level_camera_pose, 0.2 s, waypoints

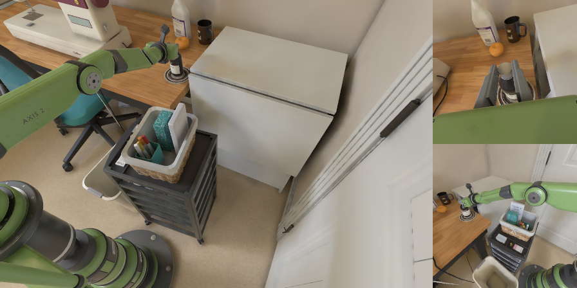R -180 531 884, 22 36 91, 97 0 -23, 26. Camera 679, 0 82 58, 100 0 0
R455633471522536591597500477026

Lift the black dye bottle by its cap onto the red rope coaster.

R455634471522536591597500477010
